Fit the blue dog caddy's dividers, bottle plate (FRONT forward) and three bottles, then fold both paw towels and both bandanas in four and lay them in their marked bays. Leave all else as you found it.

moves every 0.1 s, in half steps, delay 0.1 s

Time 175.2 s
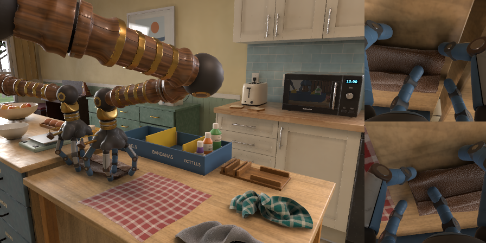C513 R433603488500600508499492600036t500465681i585500679m500520679r431500679e512508419 L391603520508600504403509477044t500545678i585500679m499481679r431501678e283516532

Lr495506500
Lr494505501
Lr495505502
Lr496504502
hold
Lr497504500
Lr498504499
Lt500489501r496503498
Lt500491503r511502499
Lt500491503r515502498
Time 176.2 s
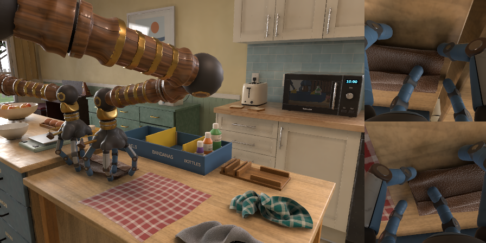C513 R433603488500600508499492600036t500465681i585500679m500520679r431500679e512508419 L390603520508600504403509476037t500537680i585500679m500480679r432499679e283516531

Lt500491502r514503499
Lt500491502r511501499
Lt500490501r500499501
Lt500490500r496499501
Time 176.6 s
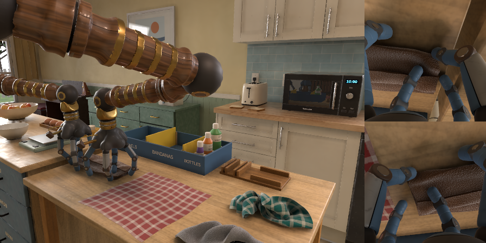C513 R433603488500600508499492600035t500465681i585500679m500519679r431500679e512508419 L389603520507600502404507475027t500527682i585500679m500480679r447501678e283515531

Lt500485497r494499501
Lt500483493
Lt500486491
Lt500499496r497499500
